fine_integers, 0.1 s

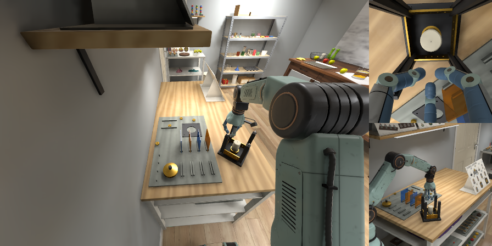R 533 -105 142, 0 -2 -100, -27 96 -2, 18, tips 0 -18 147, 15 8 146, -15 9 146. Base. Head -5 41. Camera 57 203 657, 75 -6 -66, -8 -100 0
53332,-10479,14195,4302,-31107,386,1841,0,-1762,14655,1456,824,14621,-1502,854,14617,0,0,0,-786,7220

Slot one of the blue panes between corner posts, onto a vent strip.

53345,-10180,18295,4427,-31005,356,1997,0,-1862,14655,1656,924,14621,-1552,907,14631,0,-1,-1,-782,7220
